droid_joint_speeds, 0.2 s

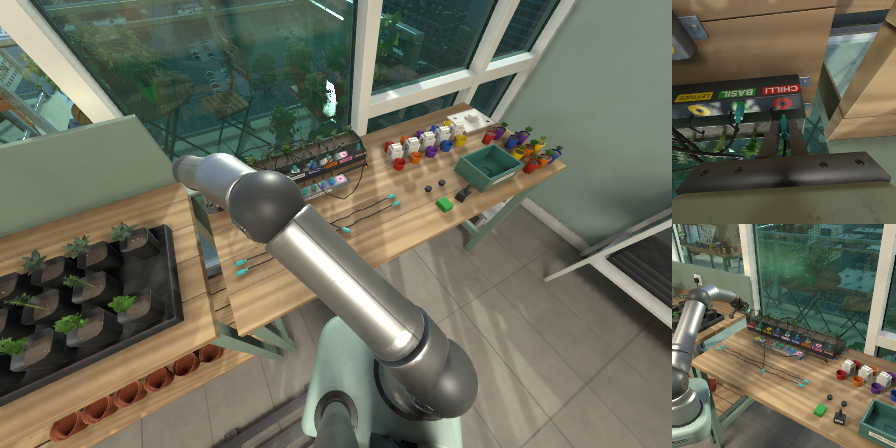R joints -66 52 -5 66 -20 31 39, 434 670 103, 45 36 -82, -63 78 0, 13. Torso joints 466. Base. Head 11 56. Camera 2 164 665, 55 11 -83, 20 -98 0

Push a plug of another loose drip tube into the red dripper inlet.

[-0.01, 0.06, -0.02, 0.01, -0.01, -0.07, 0.03, 1.00, 0.000, 0.000, 0.000, 0.00, 0.00, 0.00]
